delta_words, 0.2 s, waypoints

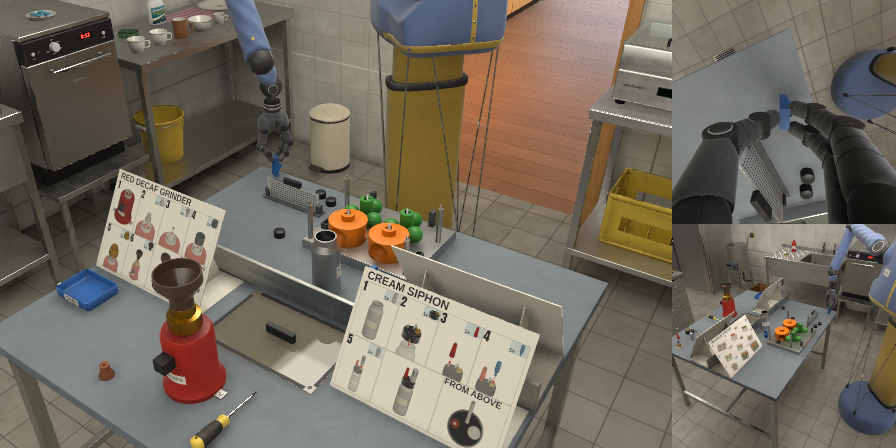R -229 1097 2174, -1 100 0, 86 0 51, 8, tips 0 -15 176, 15 15 178, -15 15 178. Base. Camera 1192, 0 54 84, 100 1 0

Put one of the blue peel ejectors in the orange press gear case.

R right 5 up 43 near 8 cw 5 tipright 1 close 8t500521490i500483493m500483493 B500500500
